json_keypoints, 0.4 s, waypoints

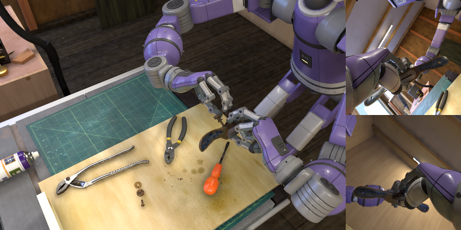R 513 104 1065, -5 92 -38, -22 36 91, 21, tips 15 29 124, 24 64 125, 6 65 126, -10 40 66. L 522 164 1052, 26 -83 -49, 25 54 -80, 24, tips 14 -30 123, 23 -66 125, 5 -71 125, -10 -43 55. Camera 892 459 1618, -37 -55 -75, -84 55 1
{"right": {"points": [519.4, -7.0, 1110.1, 517.8, 96.5, 1046.0, 508.9, 111.2, 1083.0], "thumb": [14.7, 28.8, 124.2], "index": [24.1, 64.5, 125.3], "middle": [6.4, 64.8, 125.6], "ring": [-9.9, 40.2, 65.6]}, "left": {"points": [490.9, 263.8, 1110.5, 527.2, 175.5, 1034.5, 516.0, 151.7, 1069.5], "thumb": [14.4, -29.9, 123.5], "index": [23.1, -66.3, 124.8], "middle": [5.2, -71.1, 124.5], "ring": [-10.0, -43.0, 55.3]}}

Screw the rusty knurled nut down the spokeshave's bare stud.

{"right": {"points": [519.6, -5.7, 1112.9, 531.4, 102.5, 1058.3, 494.6, 107.2, 1075.1], "thumb": [14.4, 28.2, 124.3], "middle": [6.4, 64.7, 125.5], "ring": [-9.9, 40.2, 65.3]}, "left": {"points": [490.8, 264.3, 1110.7, 525.2, 171.9, 1040.8, 517.8, 156.1, 1063.9], "thumb": [16.1, -53.3, 114.7], "index": [22.1, -59.0, 122.8], "middle": [6.0, -54.3, 117.6], "ring": [-9.9, -42.2, 55.8]}}
